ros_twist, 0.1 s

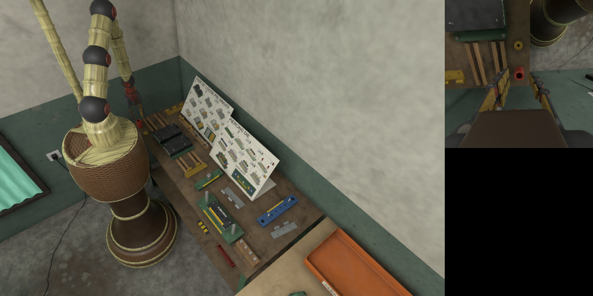R 222 359 936, 0 1 -100, -98 -21 0, 48. Base. Camera 156 -1070 2173, 29 59 -76, 91 -41 3

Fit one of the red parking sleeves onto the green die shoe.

twist: {linear: {x: 0.000, y: 0.000, z: 0.000}, angular: {x: 0.00, y: 0.00, z: 0.00}}
gripper: {position: 0.048}
cmd_vel: {linear: {x: -0.014, y: 0.061}, angular: {z: 0.00}}
